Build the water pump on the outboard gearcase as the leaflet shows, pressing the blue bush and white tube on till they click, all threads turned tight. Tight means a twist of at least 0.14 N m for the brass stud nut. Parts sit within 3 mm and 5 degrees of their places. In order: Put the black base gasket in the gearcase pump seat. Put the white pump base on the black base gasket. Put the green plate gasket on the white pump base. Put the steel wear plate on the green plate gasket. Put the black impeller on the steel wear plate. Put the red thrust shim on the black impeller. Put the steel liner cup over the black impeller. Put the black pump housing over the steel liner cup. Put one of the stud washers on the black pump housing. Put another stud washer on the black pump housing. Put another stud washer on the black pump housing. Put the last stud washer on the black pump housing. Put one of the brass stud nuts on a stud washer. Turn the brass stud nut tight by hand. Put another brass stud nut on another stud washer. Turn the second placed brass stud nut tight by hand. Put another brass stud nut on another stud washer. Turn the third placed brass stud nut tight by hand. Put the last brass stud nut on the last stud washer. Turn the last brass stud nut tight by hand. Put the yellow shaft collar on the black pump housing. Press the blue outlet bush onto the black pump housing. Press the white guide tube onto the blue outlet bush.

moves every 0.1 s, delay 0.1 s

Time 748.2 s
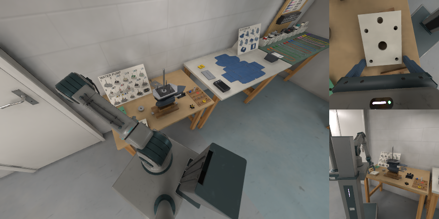C555 R435717351527596511533501406110e416574326 E441555

hold
R500500500500500500484
hold
hold
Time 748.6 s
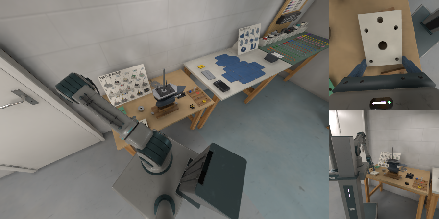C555 R435717351527596511533501406099e416575326 E441555

hold
R500500500500500500491
R500500500500500500490
R500500500500500500490
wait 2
R500491500
R500481500
R501470501
R503463502
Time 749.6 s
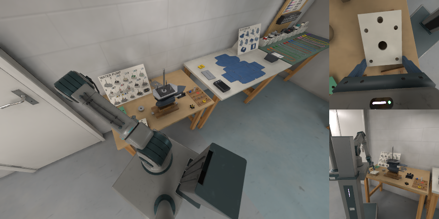C555 R435713351527596511533501406099e417571325 E441555

R507455507e528459499
R512451511e535456500
R515449515
R516450515
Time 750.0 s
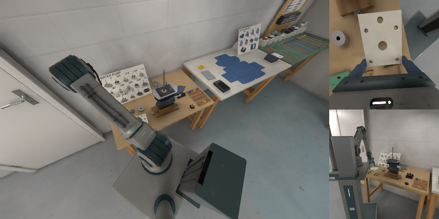C555 R438696354527596511533501406099e428555324 E441555

R516451515
R517451516
R516451516499499500500
R515450516499498501500
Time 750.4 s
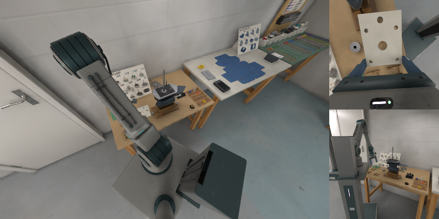C555 R445675360527596511533501406099e445538321 E441555

R514450516499498502500
R513450515499498502500
R513450514499497501500
R512449514500497501500
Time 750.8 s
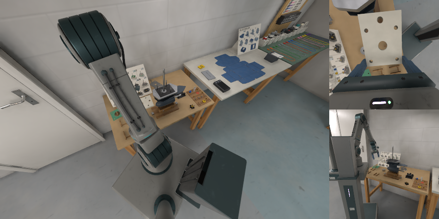C555 R451654367524597510536501407099e463527314 E441555

R512449514500498501500
R512449514499498502500
R513450515499498502500
R514451516499498501500
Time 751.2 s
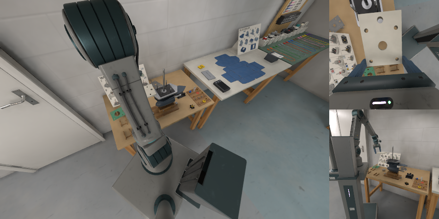C555 R456632373521597510539501408099e475521305 E441555

R517452517499498501500
R519454518499498501500
R524456520499498502500
R528460522499498501500
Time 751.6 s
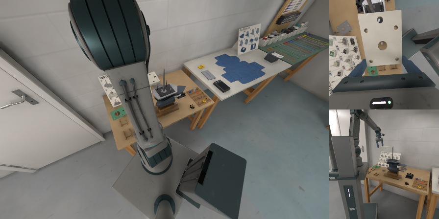C555 R463612380518598509542500409099e481519300 E441555

R533467525500498501500
R538474527500498501500
R541481528499498502500
R541488527499498502500
